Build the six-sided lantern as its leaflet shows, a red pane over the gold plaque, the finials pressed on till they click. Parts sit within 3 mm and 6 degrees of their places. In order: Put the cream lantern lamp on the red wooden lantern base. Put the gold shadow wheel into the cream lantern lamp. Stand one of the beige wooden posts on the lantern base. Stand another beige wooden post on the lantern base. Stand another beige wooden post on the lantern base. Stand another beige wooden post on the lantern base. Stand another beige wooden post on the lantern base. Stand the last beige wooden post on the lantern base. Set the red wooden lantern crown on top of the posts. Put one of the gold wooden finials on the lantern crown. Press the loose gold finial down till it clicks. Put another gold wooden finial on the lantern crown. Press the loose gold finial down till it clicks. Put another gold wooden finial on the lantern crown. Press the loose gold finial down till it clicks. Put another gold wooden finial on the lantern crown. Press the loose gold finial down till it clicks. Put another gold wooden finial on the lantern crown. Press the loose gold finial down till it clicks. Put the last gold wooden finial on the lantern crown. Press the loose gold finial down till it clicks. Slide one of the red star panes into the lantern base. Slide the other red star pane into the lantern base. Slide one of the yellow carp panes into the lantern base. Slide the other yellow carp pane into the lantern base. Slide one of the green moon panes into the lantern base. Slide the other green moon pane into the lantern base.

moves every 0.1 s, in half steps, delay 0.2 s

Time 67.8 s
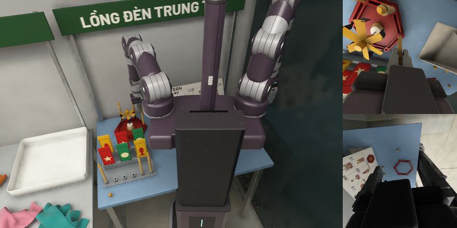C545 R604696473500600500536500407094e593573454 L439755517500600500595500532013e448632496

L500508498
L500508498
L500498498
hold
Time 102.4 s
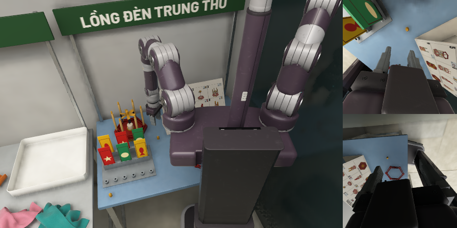C545 R625696454500600500536500407094e614573435 L470749483499600500543501590044e476623470

Re496502497 L594550481e574548505
Re498500500 L592552480500498500500e579552492
Re501500504 L589550484e582552478
Re501500504 L591548484e581552472
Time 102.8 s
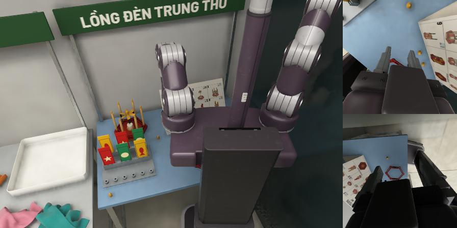C545 R625696454500600500536500407094e614573435 L489759480500600499540501591044e488630472

L593548485502502500500
L593548485502504498500
L593546487
L593544485500502498500
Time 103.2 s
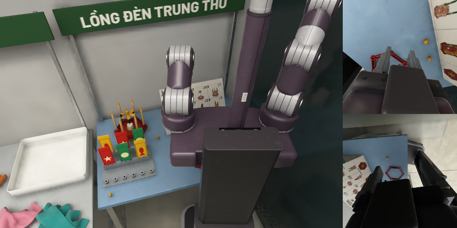C545 R625697454500600500536500407094e614573435 L512771475499600500541501591044e511644468

L595544485500504498500
L595544485
L593542485
L582536489500500498500
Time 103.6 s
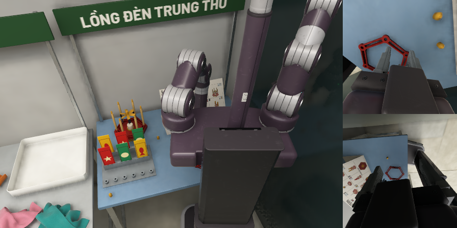C545 R625697454500600500536500407094e614573435 L532781471499600500543501590044e529654464

L565528491
L546520493
L531512496500498498500
L516506499
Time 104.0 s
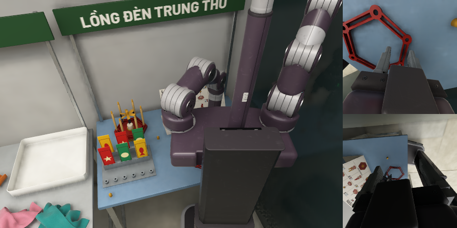C545 R626697454500600500536500407094e614573435 L545787469499600500543501590044e540659462

hold
hold
hold
hold
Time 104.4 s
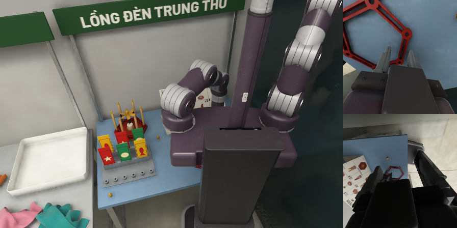C545 R625697454500600500536500407094e614573435 L548788468500600500542501591044e543661461

hold
L498500500
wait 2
L498498500
hold
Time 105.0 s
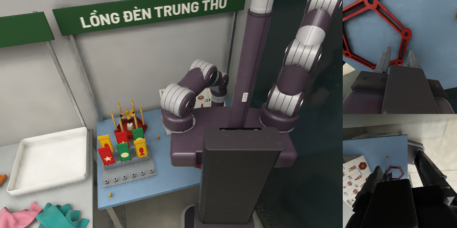C545 R625697454500600500536500407094e614573435 L548788469500600500542500591044e543662461

hold
L498502500
L500506502
L502506502
L504506503
L504508503
